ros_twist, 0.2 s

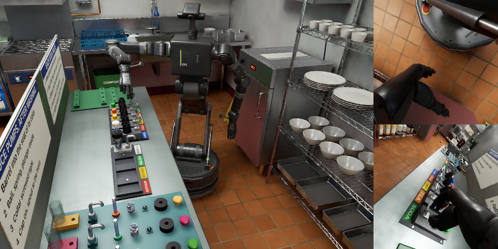R 432 -320 1001, 5 -3 -100, 91 41 3, 24, tips 15 27 125, 23 66 126, 6 66 125, -10 40 64, -21 39 59. L -223 321 428, -73 0 -68, -68 0 73, 96, tips 15 12 123, 21 -106 124, 4 -106 125, -13 -107 122, -28 -104 102. Base. Camera 1915 258 1705, -86 -13 -50, -16 99 2

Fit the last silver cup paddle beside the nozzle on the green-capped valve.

right_twist: {linear: {x: -0.032, y: -0.019, z: 0.166}, angular: {x: 0.00, y: 0.00, z: 0.00}}
right_gripper: {position: 0.042}
right_thumb: {thumb_x: -0.001, thumb_y: -0.052, thumb_z: 0.000}
right_index: {index_x: 0.000, index_y: 0.049, index_z: 0.000}
right_middle: {middle_x: 0.000, middle_y: 0.052, middle_z: -0.001}
right_ring: {ring_x: 0.000, ring_y: 0.000, ring_z: 0.006}
right_little: {little_x: 0.000, little_y: 0.000, little_z: 0.000}
left_twist: {linear: {x: 0.000, y: 0.000, z: 0.000}, angular: {x: 0.00, y: 0.00, z: 0.00}}
left_gripper: {position: 0.096}
left_thumb: {thumb_x: 0.000, thumb_y: 0.000, thumb_z: 0.000}
left_index: {index_x: 0.000, index_y: 0.000, index_z: 0.000}
left_middle: {middle_x: 0.000, middle_y: 0.000, middle_z: 0.000}
left_ring: {ring_x: 0.000, ring_y: 0.000, ring_z: 0.000}
left_little: {little_x: 0.000, little_y: 0.000, little_z: 0.000}
cmd_vel: {linear: {x: 0.000, y: 0.000}, angular: {z: 0.00}}
